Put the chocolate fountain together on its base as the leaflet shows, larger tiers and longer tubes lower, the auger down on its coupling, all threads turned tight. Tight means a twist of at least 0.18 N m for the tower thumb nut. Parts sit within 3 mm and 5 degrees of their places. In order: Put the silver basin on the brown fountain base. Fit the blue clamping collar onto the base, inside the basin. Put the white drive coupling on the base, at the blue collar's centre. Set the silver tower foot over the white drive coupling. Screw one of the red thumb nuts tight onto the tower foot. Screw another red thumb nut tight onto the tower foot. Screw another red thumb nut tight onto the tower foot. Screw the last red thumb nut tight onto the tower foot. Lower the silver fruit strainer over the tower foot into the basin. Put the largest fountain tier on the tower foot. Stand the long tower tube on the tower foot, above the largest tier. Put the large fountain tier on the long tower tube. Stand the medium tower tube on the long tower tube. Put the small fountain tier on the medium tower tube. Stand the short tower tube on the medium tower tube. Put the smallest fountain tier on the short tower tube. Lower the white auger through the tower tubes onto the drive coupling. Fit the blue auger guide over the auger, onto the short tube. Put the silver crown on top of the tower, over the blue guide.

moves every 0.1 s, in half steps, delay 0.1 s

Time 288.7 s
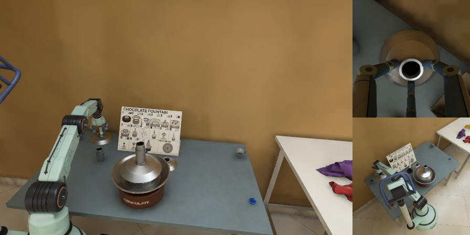C528 R368717587500599512600501493059t500461646i532518646m468518646e374646493

Rm497502501
Rm500500501
Ri499500500
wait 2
R500492500
R500480500
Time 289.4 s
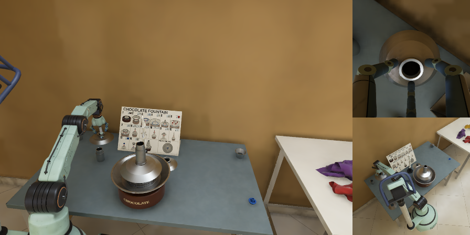C528 R368717587500599513600501493065t500460646i535521647m465520647e374646493

R500464500
R497452497
R496444496
R494444494
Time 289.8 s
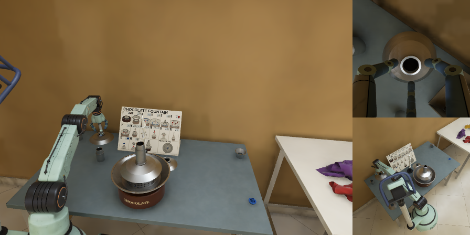C528 R368710587500599513600501493065t500460646i535521647m465520647e374644493

R494460494
R496476496497500500500
R499488499
hold
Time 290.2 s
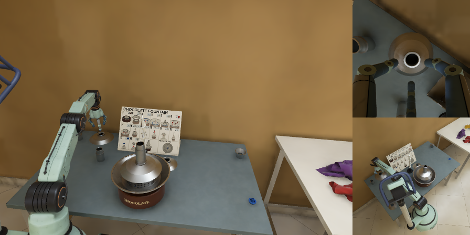C528 R367701586500599512600501493065t500460646i535521647m465520647e373642492

hold
hold
hold
R501510501
R503522503
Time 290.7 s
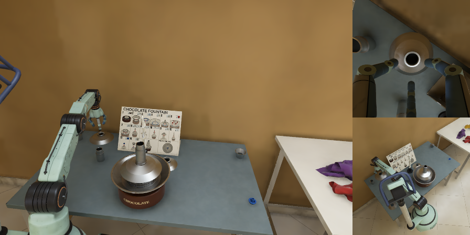C528 R367700586500599512600501493065t500460646i535521647m465520647e373643492

R504540504501502501500
R506552506
R504560504
R501560504t500505500i496497500m505497500
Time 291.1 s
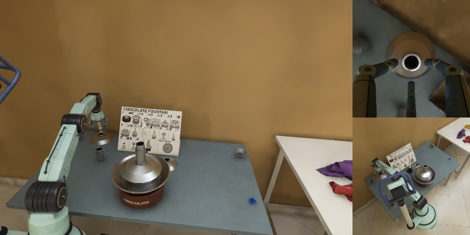C528 R368708587499599512600502492065t500460646i535521647m465520647e374644493

R500544503
R501526501i496497500m505497500
R500512500t500504500i496497500m505497500
Rt500504500i496497500
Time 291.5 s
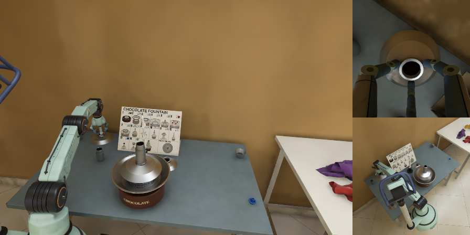C528 R368717587499599512600502492056t500465646i531518647m468518646e374646493

Rt500499500i499500500
Rt500499500
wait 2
Rt500506499i492495498m507496499
R499508504m507496498
R499506504
Rt500506498i492496497m508495498
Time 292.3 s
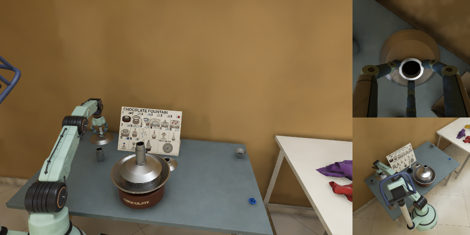C528 R368717587499599512600501492053t500466647i529517647m470517646e374647494

Ri492496498m507496499
Ri493495498m505497500
Rt500505499
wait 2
R499506501
R499504501
hold
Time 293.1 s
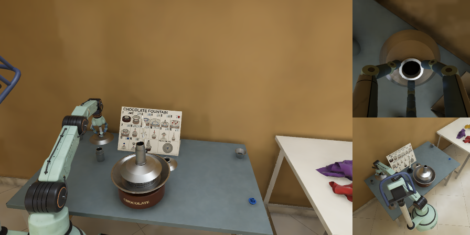C528 R368717587499599512600502492051t500466646i528517646m471517646e374646494

hold
hold
R500504500
hold
hold
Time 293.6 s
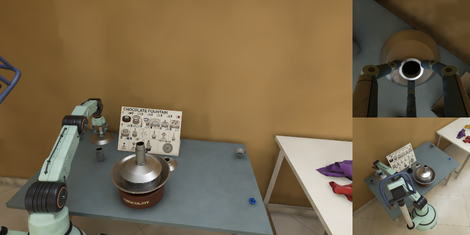C528 R368717587499599512600502492050t500466646i528516646m472516646e374646493

R499502501
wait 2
R500504497499500499500t500504499i496497499m504497499
R500506492496500499500t500501500i499499500m501499500
R501506482492500500500t500499500i501501500m498501500
R502508475489500500500t500497500i502501500m497502500
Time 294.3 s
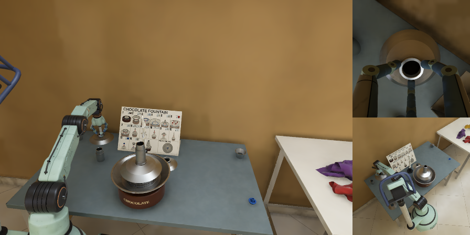C528 R368717587500599511600501492049t500466646i528516646m472516646e374646493

R501508473487500499500t500498500i501501500
R500508472487500499500
R500506477489500500500
R500504486i498500500
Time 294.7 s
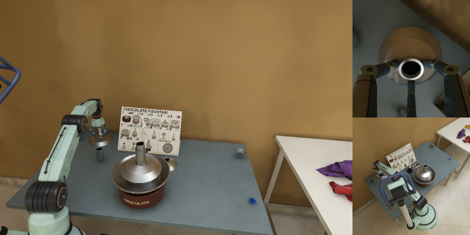C528 R369718581500600503600500492056t500463647i532518646m470518646e374644493

hold
R500504497i497499500
Ri496499500
Ri500501500m503498501
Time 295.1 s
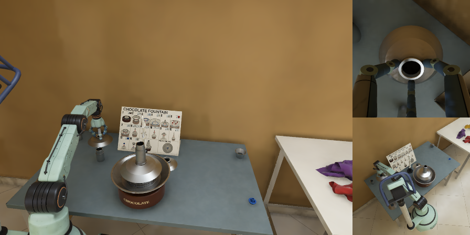C528 R369718579500600501600500492056t500463647i533518646m471517646e374644493

hold
hold
Rm504497500
Ri500501500m504497500
Rm505497500
Rm505497500
Rm505496499
Rm506496499
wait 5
Rt500505499i495497499m507495497
Rt500515495i481490494m520488491
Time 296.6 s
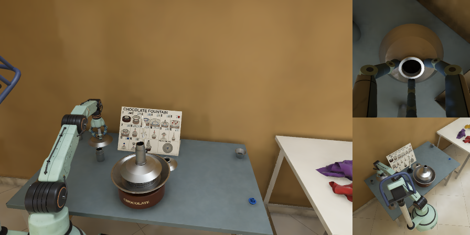C528 R369718579500600500600500492056t500463647i534519646m473516647e374644493

Rt500525491i470483487m530482483
Rt500528489i467481484m530482482
Rt500528489i467481484
hold
hold
Ri468480484m528482483
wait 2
R500492503
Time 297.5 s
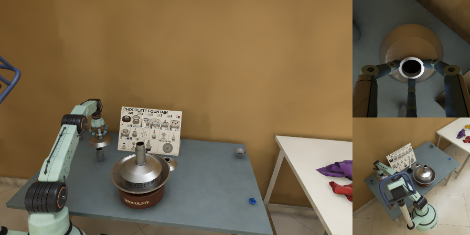C528 R369718579501600500600499493048t500466646i531518646m478514645e374644493

R501476501
R503446497
R507422490
R522418471
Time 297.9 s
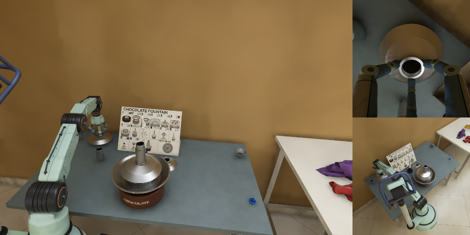C528 R369710579500600501600500492048t500466646i531518646m479513645e374642492

R540420453i469479484m528483484
R550424440
R550428437
R549428436
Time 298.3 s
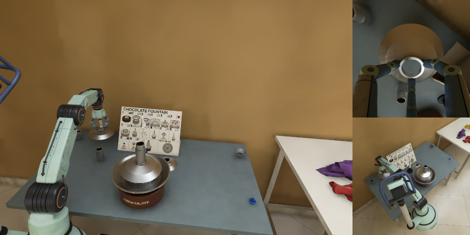C528 R378694568500600501600500492048t500466646i532518646m479513645e378625483

R549428436
R551428436497502500500
R551426436i469478483m527482483
R550428437
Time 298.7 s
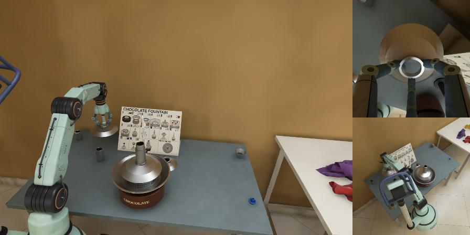C528 R389678554500600501600500492048t500466646i532518646m479513645e382610469

R549428438
R551428438
R550430437
R550428437
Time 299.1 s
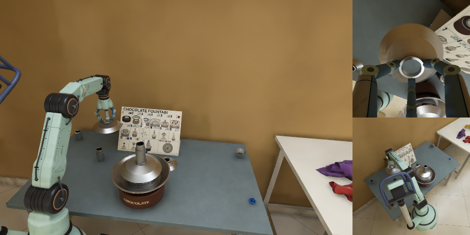C528 R400663541500600501600500492048t500466646i532517646m479513645e384600456

R550428437
R553432437
R554438433
R557446430i469478483m526482484
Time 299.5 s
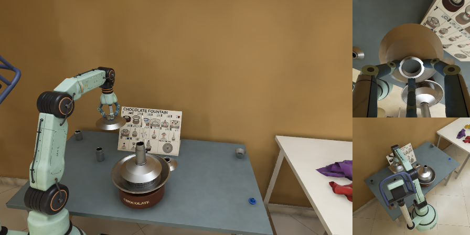C528 R411648527500600501600500492048t500466646i532517646m479513645e385594445

R561452426
R564462423
R563470421
R564478420
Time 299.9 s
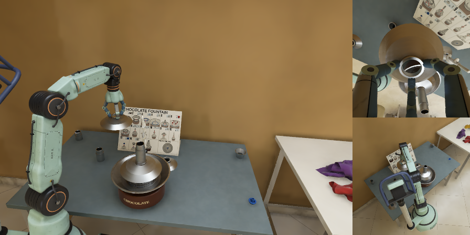C528 R424639511499600501600501492048t500466646i532517646m479513645e384590436

R568482416
R567484417m525482485
R567484417
R567484417
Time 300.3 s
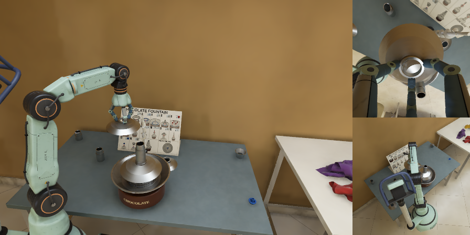C528 R438635493499600501600501492048t500465646i532517646m479513645e381588429

R568484418
R568484418
R567486417
R567498417
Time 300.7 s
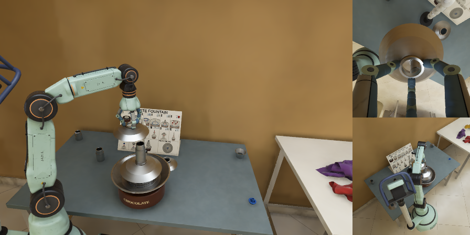C528 R453632475499600501600501492048t500465646i532517646m479513646e381588428

R560514427t501528488i469477482m524482485
R538544456
R517568483
R503560497
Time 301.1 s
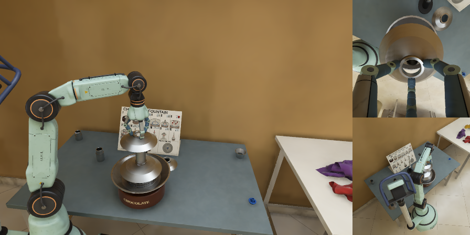C528 R463638462500600501600501492048t500465646i532517646m479513646e383588429

R500538500
R500516500i469477483m524483486
hold
hold
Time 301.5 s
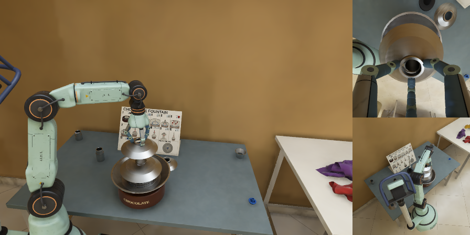C528 R463645462500600500600500492048t500466646i532517646m479513646e383588429

hold
R504500499499500499500
R506502497499500496500
R504506499t501528488m523483487
R500508500499500499500
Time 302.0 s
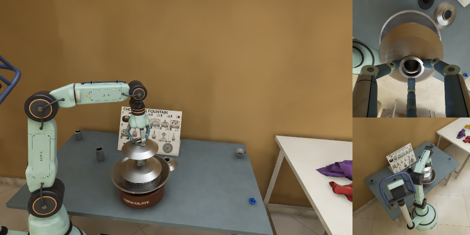C528 R464646462502600500600498492048t500466646i532517646m479513646e382588429

R500510500
R500510500
R500510500
R500510500
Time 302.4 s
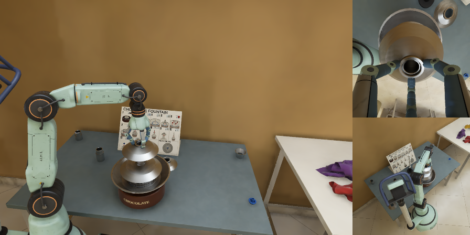C528 R464648462502600499600498492048t500466646i532517646m479513646e382588429

R499510499
R499510499
R500510500
R501510501
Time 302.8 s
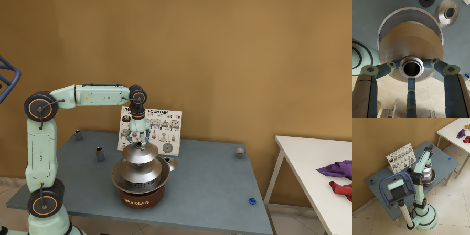C528 R464651462502600499600498492048t500466646i532517646m479513646e382588429

R500510500t501528488m522483487
R499510499
R500508500
R500498500
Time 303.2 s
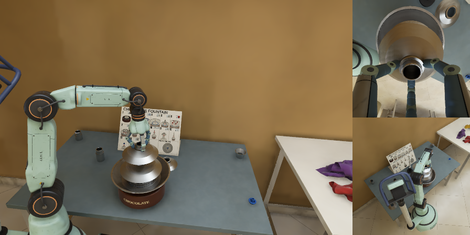C528 R463653462502600499600498492048t500466646i532517646m479513646e382588429

hold
hold
Rt501528488i469476482m521484488
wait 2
R500500500t501526490i471480485m519486490
Rt500512496i487489495m509493496
Rt500499500i501500500m499500500
Rt500497500i502501500m498501500
Rt500496500i504502500m497502500
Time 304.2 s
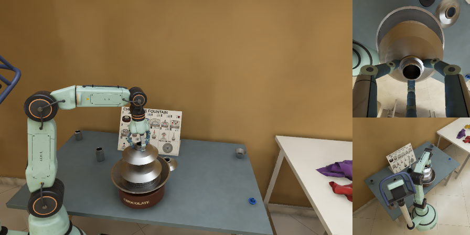C528 R464653462502600499600498492051t500463646i533518646m477513646e382588429

Rt500495500i504503500m488507500
Ri504503500
Rt500499500i500501500
Rt500501500i498499501m497502500
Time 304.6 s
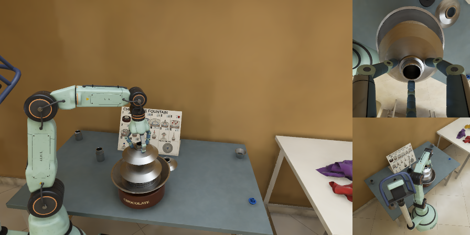C528 R464653462502600499600498492066t500459646i537521646m467519646e382588429

hold
hold
hold
R500488500
R497472503
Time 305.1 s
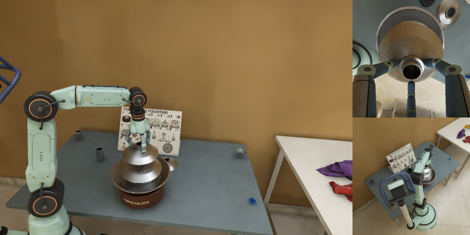C528 R464653462502600499600498492064t500460646i535520647m466520646e382588429

R486452512
R472440523t500504500i496498500m504497500
R448456545
R429482562t500504500i496498500
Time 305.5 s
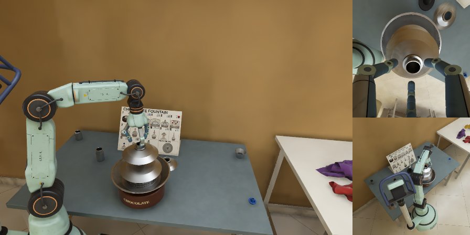C528 R461643464502600499600498492063t500461646i534519647m466520646e380588428

R420502568501500501500t500505499i493496498m506496498
R420512568t500502500i499499500m501500500
R422522569t500504499i494496498m506497498
R422532569t500499501i502501501m498501501
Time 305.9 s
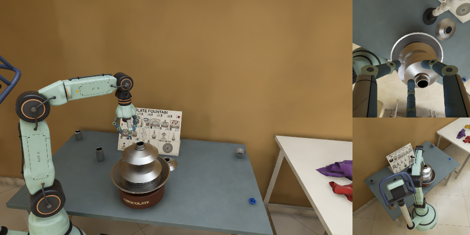C528 R444642478502600499600498492050t500466646i528516646m472516645e375587425

R423538568
R425544566503500503500
R427550566
R429556565i501501500
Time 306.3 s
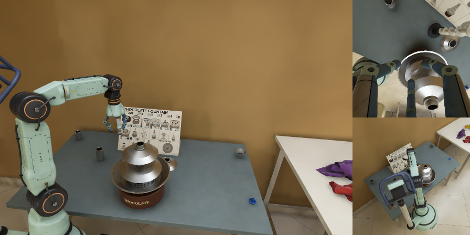C528 R428650492502600499600498492053t500465647i529517647m470517646e375587422

R430558563
R432560562
R432562559503498503500
R432564556
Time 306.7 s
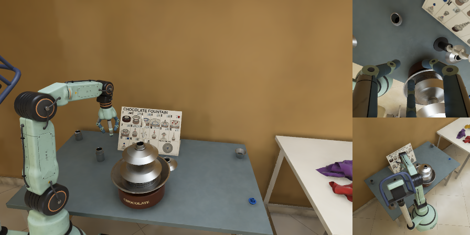C528 R412662506502600499600498491054t500465647i530517647m470517646e379588426

R432568556
R434570556
R437572553
R440576548
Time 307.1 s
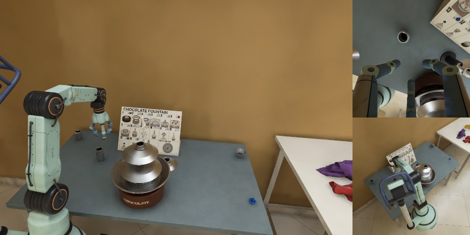C528 R398675518501600499600499492054t500465647i530517647m470517646e381590435

R454580536
R472578523
R489562509
R497540503500500503500
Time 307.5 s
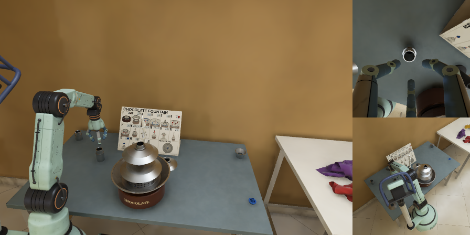C528 R388692526501600500600499492054t500465647i530517647m470517646e381594446

R500518500
R500506500501500501500
hold
hold
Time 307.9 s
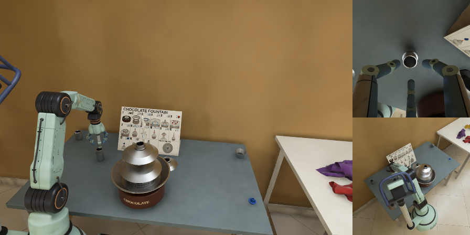C528 R387697526500600500600500492054t500465647i530517647m470517646e381596448

R500506500
R497514500
R496526501500502500500
R494536503
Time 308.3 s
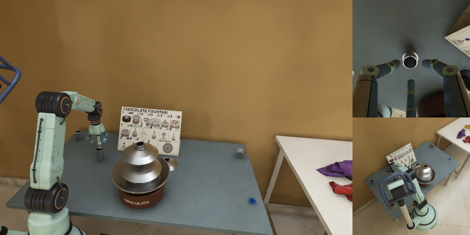C528 R387699526500600500600500492054t500465647i530517647m470517646e381596449

R496544501
R497542500t500505500i496497500m504498500
R500530500
R500518500t500505500i495497500m504498500
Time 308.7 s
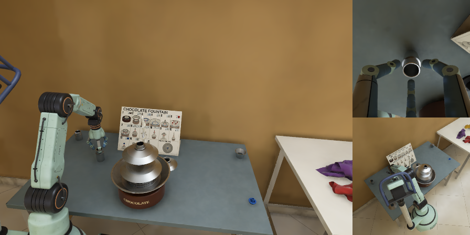C528 R386707526500600500600500491052t500466647i530517647m470517646e381598453

Rt500505500i495498500m504498500
Rt500505500i495498500m504498500
Rt500505500i495498500m504498500
Rt500503500i499500500m504498500
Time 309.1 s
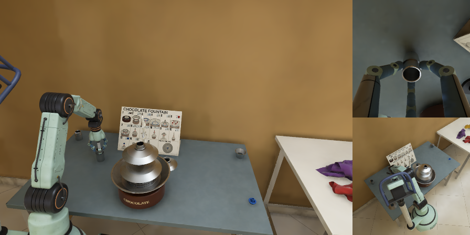C528 R386710526500600500600500491040t500473647i524514647m475514646e381599454

Rt500505498i494496497m505497498
Rt500515493i481489490m518490491
Rt500520491i475485486m523486487
hold
R500498500
R501486499i477486488m523488488
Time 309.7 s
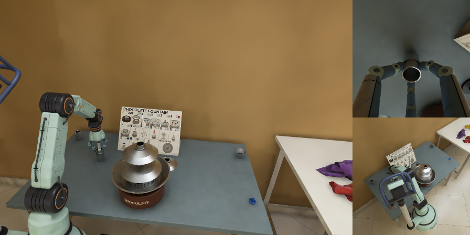C528 R386710526500600500600500491035t500476646i522513646m478512646e381599454

R503470497
R513444490
R524422481t500520491i475485486m524487487
R535410473t500522489i472483483m527485484
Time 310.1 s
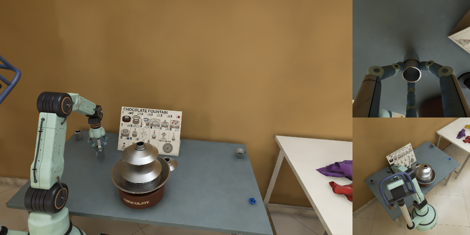C528 R388701525500600500600500491035t500476646i522513646m478513646e381596450

R543406467t500524488i470482481m530483482
R546404464t500525486i468481479m531483480
R546406464t500525487
R546406464499500499500
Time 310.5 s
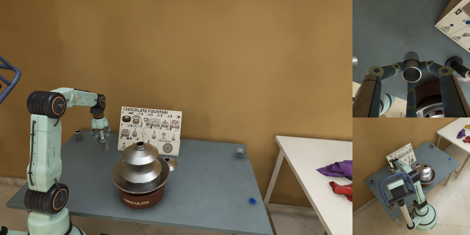C528 R397681517499600501600501491034t500476646i522513646m478513646e381591437

R549404461
R549406461
R550408460
R552408458
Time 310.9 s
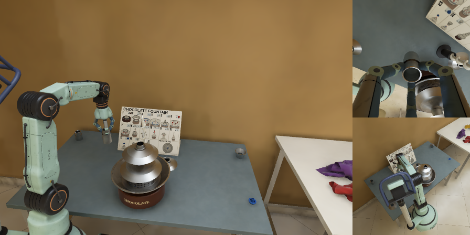C528 R408661509500600501600500492034t500476646i522513646m478513646e379588428

R552410455
R553412454
R556418454
R560420450
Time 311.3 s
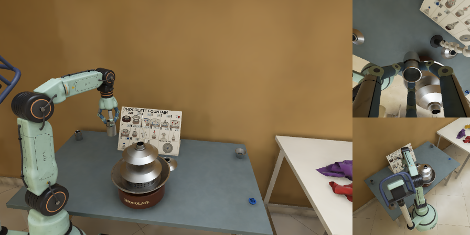C528 R419641500500600501600501492034t500476646i522513646m478513646e377587424

R564424445
R567430442
R570440440
R575454437
